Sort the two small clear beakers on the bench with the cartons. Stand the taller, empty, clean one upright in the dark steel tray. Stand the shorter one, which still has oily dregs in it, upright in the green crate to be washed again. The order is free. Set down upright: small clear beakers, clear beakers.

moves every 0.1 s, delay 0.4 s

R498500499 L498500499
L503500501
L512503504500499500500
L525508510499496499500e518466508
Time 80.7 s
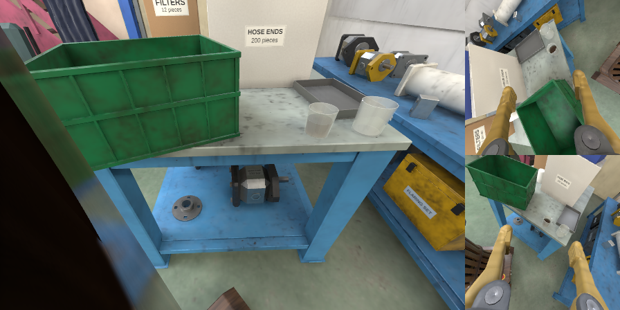C538 R564479272463554575589498546100e602444156 L497474325556576533501539408100e398463325

L538514515498492498500e530458513
L545519517497488496500
L548522516496484495500
L546524514496481494500
L544525513496479493500
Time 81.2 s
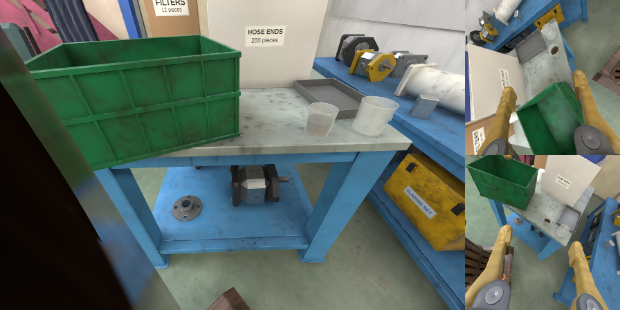C538 R564479272463554575589498546100e602444156 L502475328555576534504538408100e400459325

L542527511497478493500
L541529508497478492500
L540531505497479492500
L539532503497479492500
L537533501497479492500
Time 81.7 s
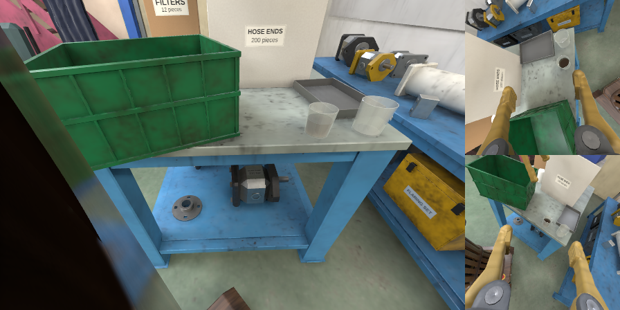C538 R564479272463554575589498546100e602444156 L522485335550575543530532410100e417441330

L537533499498479491500
L536534497498479491500
L535534495498479491500
L533534494498479491500
L532534492498479490500
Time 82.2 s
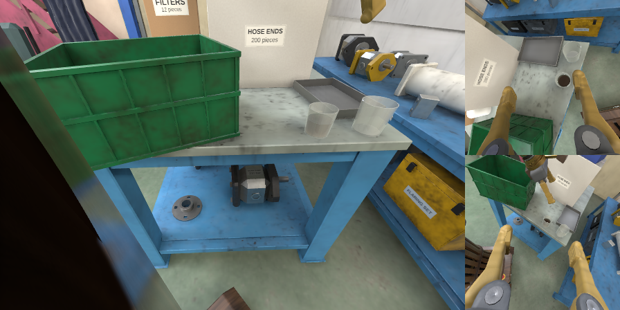C538 R564479272463554575589498546100e602444156 L539499337542572555560524423100e445434333

L532534491499479490500
L532535489499479490500
L533536487499481491500
L535538485499484492500
L532535485499489494500
